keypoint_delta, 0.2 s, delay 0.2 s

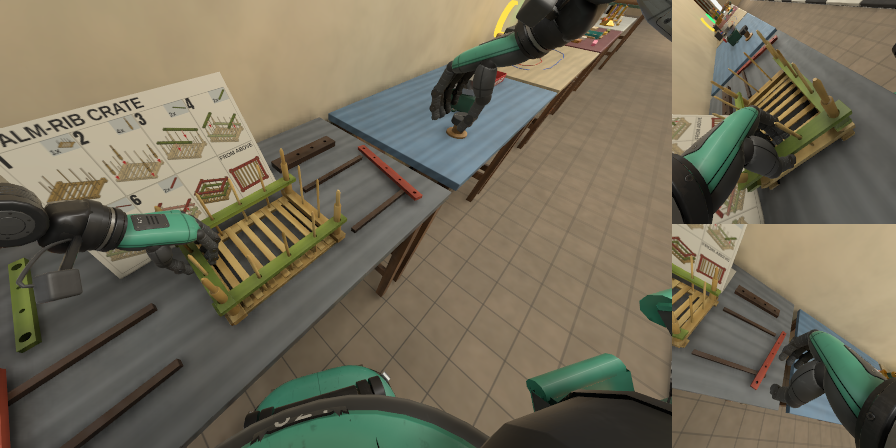R 222 199 419, 0 100 0, -55 0 84, 40, tips 14 19 124, 21 74 125, 4 74 125, -12 75 122, -28 77 109. L -244 379 203, -1 100 -2, -77 -2 -63, 22, tips 15 -28 125, 21 -66 126, 4 -65 126, -13 -63 121, -27 -62 109. Base. Head -14 44. Camera 465, 2 78 62, 100 -3 0

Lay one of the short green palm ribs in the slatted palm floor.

R500500500502500496498500504t500500500i500500500m500500500r500500500l500500500 L500474499495500497505500505t500503500i500496500m500497500r500497500l500495500 B500500500
